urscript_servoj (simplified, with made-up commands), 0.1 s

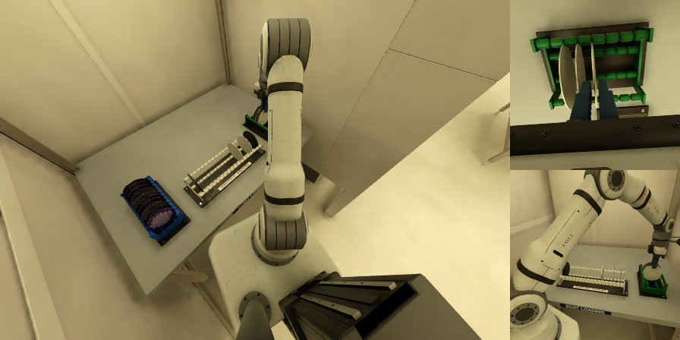R joints 26 39 84 0 57 44, 608 -266 129, 0 0 -100, -94 -34 0, 9. Torso joints 484. Camera -14 118 682, 48 -25 -84, -46 -89 0
servoj([0.4520, 0.6762, 1.4726, 0.0025, 0.9985, 0.7721])
rq_move(235)
set_torso([0.484])

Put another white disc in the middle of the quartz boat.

servoj([0.4503, 0.6867, 1.4843, 0.0029, 0.9720, 0.7704])
rq_move(233)
